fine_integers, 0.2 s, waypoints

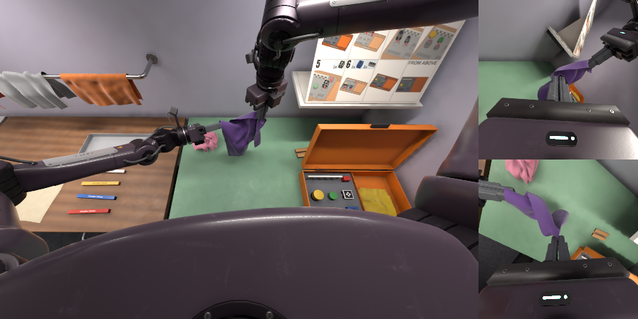R 489 -116 313, 4 3 -100, 51 -86 -1, 2. L 520 23 244, 29 -96 -6, -71 -25 66, 2. Base. Head -6 62. Camera 121 -6 712, 47 -5 -88, -10 -99 0
48884,-11553,31267,-30134,-8173,-700,216,51963,2271,24408,16384,-4661,8662,175,0,0,0,-1006,10790

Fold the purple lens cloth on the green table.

48744,-12055,30901,-29883,-9104,-801,430,52494,2529,24481,16866,-4456,7195,0,-15,-1,1,-1006,10787
